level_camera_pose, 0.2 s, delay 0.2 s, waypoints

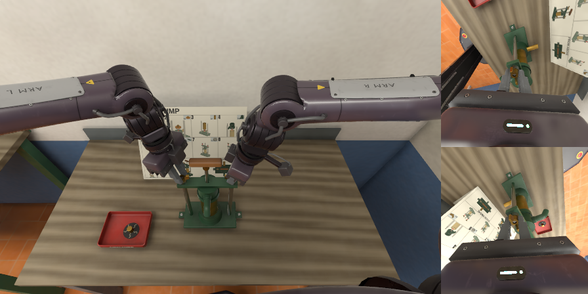R 35 506 314, -24 97 10, -38 0 -92, 16. L -110 505 315, 24 96 -10, 41 -1 91, 16. Base. Head -10 50. Camera 777, 0 77 64, 100 0 0
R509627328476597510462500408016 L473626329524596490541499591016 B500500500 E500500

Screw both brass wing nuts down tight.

R509626328476597510461500408056 L472626328524596489543500590056 E502500
